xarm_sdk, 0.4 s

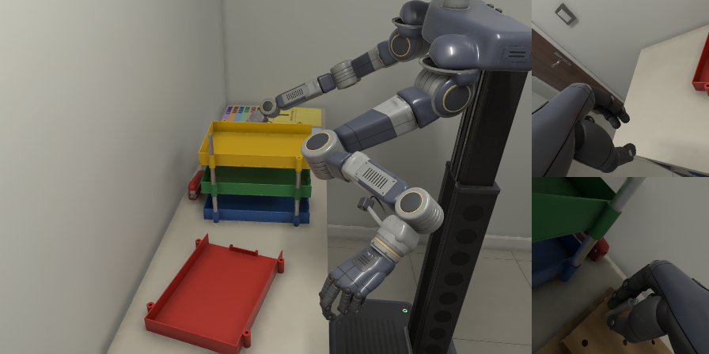R 662 -284 53, 19 8 -98, 91 35 21, 7, tips 15 34 125, 24 53 126, 6 59 126, -10 40 66, -22 39 59. L 304 599 222, 14 10 -99, -81 -57 -17, 28, tips 15 -25 125, 24 -68 126, 7 -69 125, -10 -41 66, -22 -39 60. Base. Camera 383 1202 868, 9 -85 -52, -99 -10 0
right.set_servo_cartesian([662.0, -283.6, 52.5, 168.1, -0.1, 111.1])
right.set_gripper_position(65)
right.move_thumb(15.1, 33.7, 124.8)
right.move_index(24.1, 53.3, 126.0)
right.move_middle(6.3, 58.7, 125.5)
right.move_ring(-9.5, 39.8, 65.6)
right.move_little(-21.6, 38.9, 59.1)
left.set_servo_cartesian([303.6, 598.7, 221.6, -170.1, 0.1, -54.9])
left.set_gripper_position(248)
left.move_thumb(15.1, -25.5, 124.6)
left.move_index(24.1, -68.3, 125.7)
left.move_middle(6.8, -68.5, 125.4)
left.move_ring(-10.2, -40.7, 65.8)
left.move_little(-21.7, -38.7, 59.7)
base.move(0.0, 0.0, 0.0)

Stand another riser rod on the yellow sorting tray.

right.set_servo_cartesian([662.6, -284.5, 53.9, 168.1, 0.0, 111.1])
right.set_gripper_position(0)
right.move_thumb(16.2, 41.6, 122.5)
right.move_index(23.3, 51.1, 124.1)
right.move_middle(6.1, 54.2, 123.8)
right.move_ring(-9.5, 40.4, 60.9)
right.move_little(-20.4, 39.2, 55.7)
left.set_servo_cartesian([303.9, 598.4, 221.6, -170.1, 0.1, -55.0])
left.set_gripper_position(243)
left.move_thumb(15.2, -25.9, 124.5)
left.move_index(24.1, -67.7, 125.7)
left.move_middle(6.8, -68.6, 125.4)
left.move_ring(-10.2, -40.8, 65.8)
left.move_little(-21.4, -38.6, 59.7)
base.move(-0.1, 0.0, 0.0)
